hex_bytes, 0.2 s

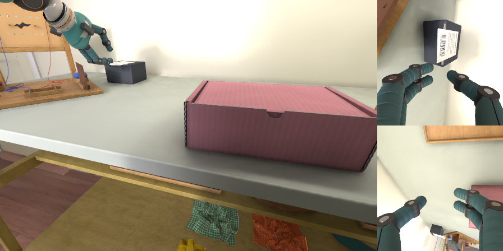R 395 -30 351, -27 87 42, -39 30 -87, 44, tips 0 -31 146, 12 30 146, -12 30 147. L -264 38 622, 24 55 80, 17 -84 52, 21, tips 0 20 145, 12 -19 147, -12 -19 147. Base. Head 17 25. Camera 936, 0 43 90, 100 0 0

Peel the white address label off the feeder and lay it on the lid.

800800800800800800A708008008008008008008008008008237E88F7800800800D4D800800800800800800800800800800800800800800
